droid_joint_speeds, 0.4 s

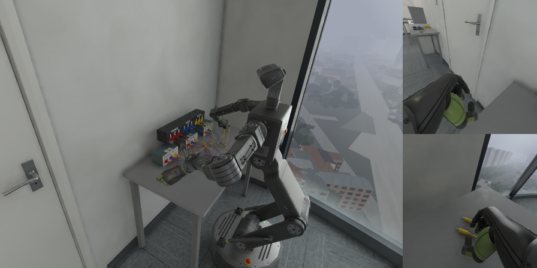R joints 74 38 -107 43 -111 92 -7, 499 -536 784, 18 -37 -91, -90 -44 0, 11, tips 18 28 106, 18 66 108, 6 43 75, -10 41 66, -22 39 60. L joints 59 96 -93 133 8 -60 156, 399 428 897, 60 -22 -77, -34 -94 0, 11, tips 17 -29 107, 18 -66 108, 7 -43 74, -10 -41 66, -21 -39 60. Torso joints 409. Base. Camera -173 1086 1609, 43 -78 -46, -86 -51 5

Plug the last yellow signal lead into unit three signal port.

[-0.01, -0.01, 0.00, -0.04, 0.00, -0.02, -0.02, 0.89, 0.000, 0.003, 0.000, 0.000, 0.000, 0.000, 0.000, 0.000, 0.000, 0.000, 0.000, 0.000, 0.000, 0.000, 0.000, 0.00, 0.00, 0.00, 0.00, 0.00, 0.00, 0.00, 0.88, 0.000, 0.000, 0.000, 0.000, 0.000, 0.000, 0.000, 0.000, 0.000, 0.000, 0.000, 0.000, 0.000, 0.000, 0.000, 0.000, 0.000, 0.000, 0.000]
